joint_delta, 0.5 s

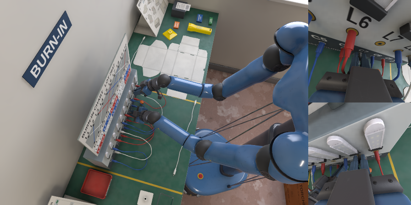R joints -7 16 87 5 -56 10, 685 -129 927, 70 15 -69, 0 -98 -21, 11. L joints -23 22 61 -7 -36 35, 684 -18 843, 71 -22 -67, 1 -95 31, 11. Torso joints 726. Base. Camera 437 434 2066, 10 -42 -90, -96 -27 2

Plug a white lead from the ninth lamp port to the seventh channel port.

R500500501498498501511 L501499501507501491511
